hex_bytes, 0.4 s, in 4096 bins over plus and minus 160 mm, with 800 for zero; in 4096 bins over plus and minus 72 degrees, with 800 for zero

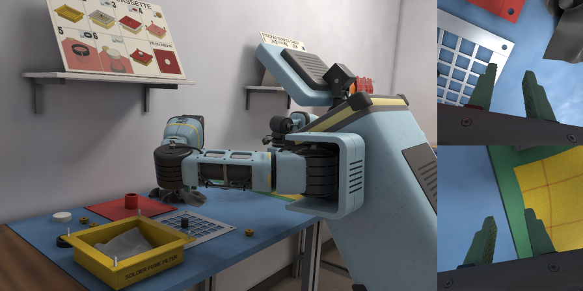R 251 327 1394, 1 100 1, 67 -1 74, 35. L -81 323 1173, 0 100 0, 50 0 87, 32. Base. Camera 410, 1 15 99, 100 -4 0

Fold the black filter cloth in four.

800800800800800800AE18C7B389748038077A7B48800800800
